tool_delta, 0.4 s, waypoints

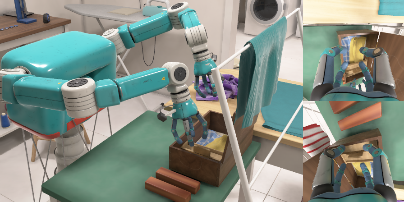R 120 603 976, 26 95 -17, 16 14 98, 56, tips 0 -35 127, 39 0 127, 0 34 127, -38 0 127. L 214 550 1200, 28 94 -20, 94 -24 23, 44, tips 0 29 123, 29 0 123, 0 -29 123, -29 0 123. Base. Camera 737, -1 44 90, 100 1 0

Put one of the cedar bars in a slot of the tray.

R500500500500500500570t500463496i555500482m500539496r448500486 L500500500500500500501t500501500i501500500m500500500r500500500 B500500500
